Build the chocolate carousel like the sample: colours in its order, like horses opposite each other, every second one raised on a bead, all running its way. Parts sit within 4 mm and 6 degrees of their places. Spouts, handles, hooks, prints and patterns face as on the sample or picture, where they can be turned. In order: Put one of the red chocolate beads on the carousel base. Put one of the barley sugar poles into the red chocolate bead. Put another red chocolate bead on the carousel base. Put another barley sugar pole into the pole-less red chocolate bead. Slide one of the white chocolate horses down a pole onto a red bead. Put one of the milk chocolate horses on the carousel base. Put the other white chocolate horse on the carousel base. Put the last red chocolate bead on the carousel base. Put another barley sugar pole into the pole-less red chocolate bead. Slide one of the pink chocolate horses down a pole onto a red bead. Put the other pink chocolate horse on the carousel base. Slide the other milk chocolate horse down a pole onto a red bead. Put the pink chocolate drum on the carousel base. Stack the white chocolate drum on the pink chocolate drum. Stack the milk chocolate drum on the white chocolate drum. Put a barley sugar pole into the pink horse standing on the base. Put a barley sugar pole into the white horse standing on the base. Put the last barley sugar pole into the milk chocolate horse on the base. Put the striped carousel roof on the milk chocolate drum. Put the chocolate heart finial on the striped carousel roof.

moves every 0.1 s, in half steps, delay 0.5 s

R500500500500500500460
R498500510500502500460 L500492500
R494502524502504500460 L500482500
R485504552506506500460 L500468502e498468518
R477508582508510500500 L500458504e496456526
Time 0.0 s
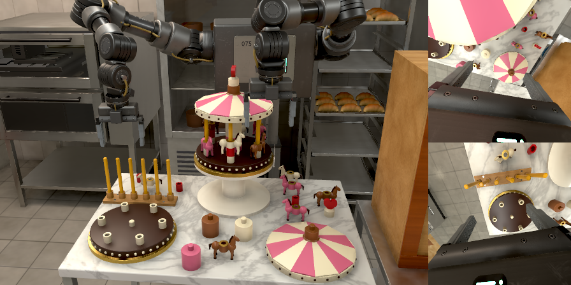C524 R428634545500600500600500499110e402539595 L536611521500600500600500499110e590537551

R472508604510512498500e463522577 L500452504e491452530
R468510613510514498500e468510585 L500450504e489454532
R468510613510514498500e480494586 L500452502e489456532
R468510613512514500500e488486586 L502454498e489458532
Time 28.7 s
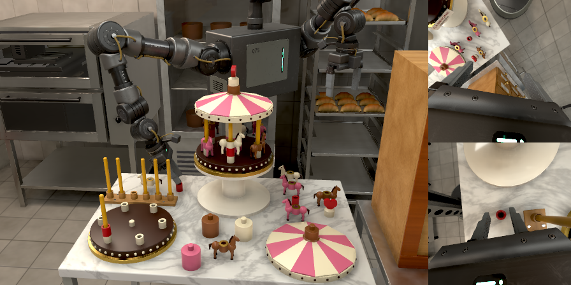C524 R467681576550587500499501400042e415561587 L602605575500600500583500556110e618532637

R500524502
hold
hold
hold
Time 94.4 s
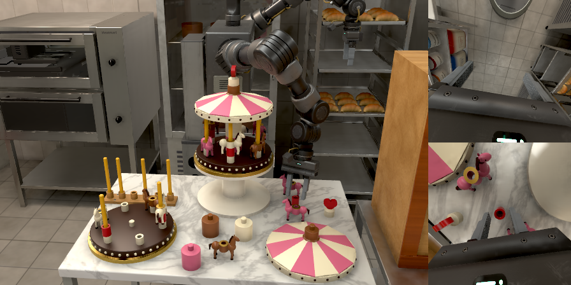C524 R564687548487597478414500551042e543566550 L637605680500600500514500599110e602532734

R500500502500500500479
hold
hold
hold
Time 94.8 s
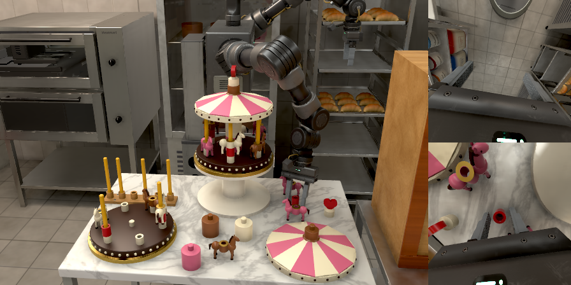C524 R564691548487597478414500551042e546570550 L637605680500600500514500599110e602532734

hold
R500498500500500500497
hold
hold
hold
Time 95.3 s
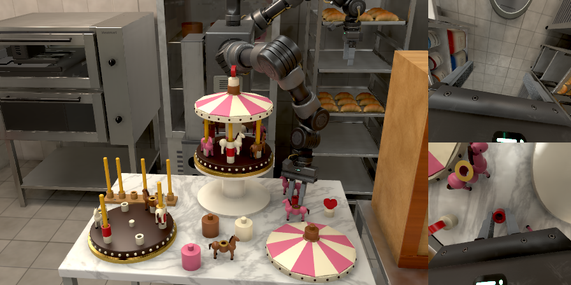C524 R564691549487597478414500551023e546570550 L637605680500600500514500599110e602532734

R498484500
R498464500
R500432500
R500406502
R500388502
R498384498
R498384488500502502500e458418527
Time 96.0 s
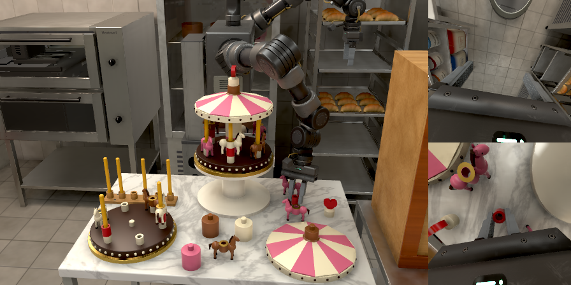C524 R564689548487597478414500551023e545569550 L637605680500600500514500599110e602532734

R500388474500506502500e461422531
R501404448500512502500e466442525
R499426424500516500500e474464518
R492450404500520500500
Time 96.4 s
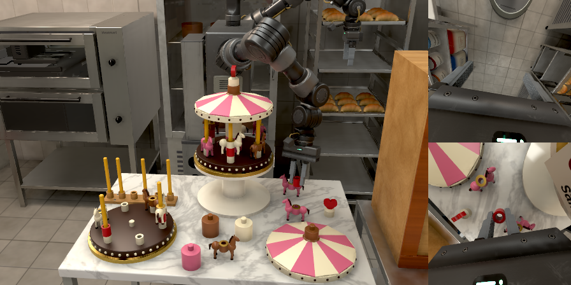C524 R564670549488597478414500551023e537557551 L637605680500600500514500599110e602532734

R480472394500524500500
R458484397500528502500
R434490409498528502500
R415494424498526500500
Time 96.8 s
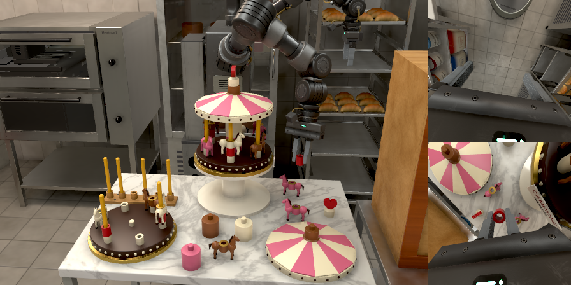C524 R564649541486597479417500555023e528543556 L637605681500600500514500599110e602532734

R405494434498526500500
R397496444498526500500
R395498452498526500500
R391500460498526500500
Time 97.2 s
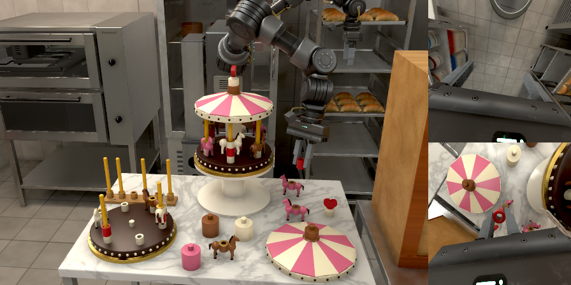C524 R559643520482597482428499569023e525542556 L637605680500600500514500599110e602532734

R388500472500524502500
R386500486500524502500
R384498496500526502500
R384498508500528500500e446488519
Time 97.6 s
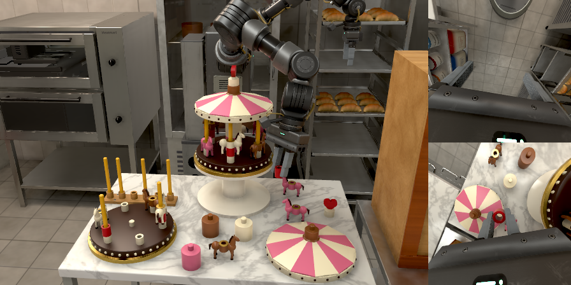C524 R540642507480597485442500581023e515545554 L637605680500600500514500599110e602532734

R384498516500526500500
R386498526498526502500
R387498532500526502500
R389498538500526500500
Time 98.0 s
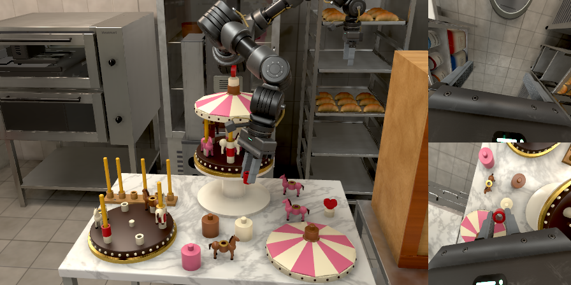C524 R517642501477597489457500590023e504546554 L637605680500600500514500599110e602532734

R389498542500524500500
R391498548500524500500
R393498550500524502500
R395498552500524502500
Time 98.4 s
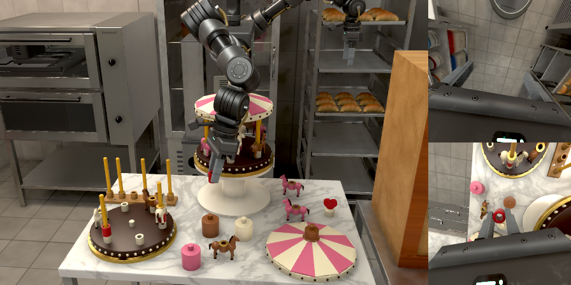C524 R494642504475597493474500597023e492544559 L637605680500600500514500599110e602532734

R397498550500524500500
R395498550500524500500
R395500550500524500500
R395508550500524500500
